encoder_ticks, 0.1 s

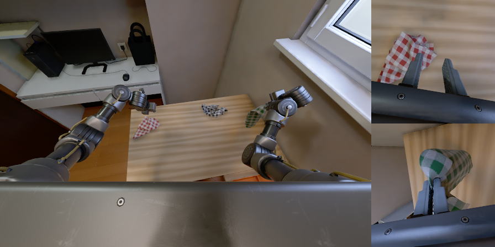R joints 28 4 27 96 27 -92 19, 599 -489 285, 53 -9 -84, -82 -31 -48, 4. L joints 42 23 -37 79 -72 -58 99, 624 230 194, 40 -2 -91, -6 -100 -1, 33. Torso joints 943. Base. Head 0 58. Camera 119 0 844, 53 0 -85, 0 -100 0
2365,2097,2354,3145,2352,996,2262,4,2521,2313,1629,2947,1224,1383,3179,33,943,0,0,2048,2048,2709

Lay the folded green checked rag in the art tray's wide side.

2379,2083,2375,3131,2372,1003,2282,5,2521,2313,1629,2948,1223,1383,3180,33,943,0,0,2048,2048,2709
